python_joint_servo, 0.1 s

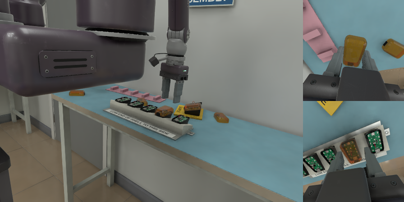R joints -15 30 41 87 2 21 25, 426 -88 105, 1 1 -100, -21 -98 -1, 49. L joints 24 54 22 68 0 35 -139, 499 388 88, 1 1 -100, -91 41 -1, 44. Torso joints 788. Base. Camera -182 -448 302, 77 57 -30, 61 -79 8
right.servo_j([-0.259, 0.529, 0.712, 1.517, 0.027, 0.370, 0.443])
right.gripper.move(0.049)
left.servo_j([0.425, 0.935, 0.388, 1.192, 0.000, 0.610, -2.421])
left.gripper.move(0.044)
torso.move(0.788)
base.move(0.000, 0.000, 0.000)

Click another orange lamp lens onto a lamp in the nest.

right.servo_j([-0.199, 0.580, 0.682, 1.457, 0.039, 0.391, 0.650])
right.gripper.move(0.063)
left.servo_j([0.355, 0.854, 0.423, 1.276, 0.007, 0.584, -2.120])
left.gripper.move(0.041)
